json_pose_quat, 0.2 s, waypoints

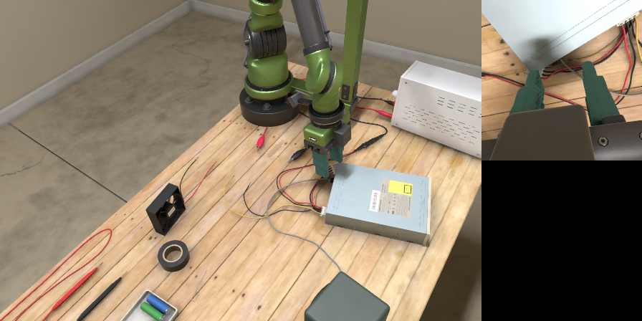R 166 273 827, -3 9 -100, 100 -8 -4, 44. Camera 704 532 1444, -51 -49 -71, -61 79 -11
{"arm": {"position": [0.166, 0.273, 0.827], "rotation": [0.043, -0.735, -0.677, -0.019], "gripper": 0.044}}

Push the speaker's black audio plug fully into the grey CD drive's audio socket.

{"arm": {"position": [0.165, 0.280, 0.833], "rotation": [0.078, -0.828, -0.555, -0.021], "gripper": 0.063}}
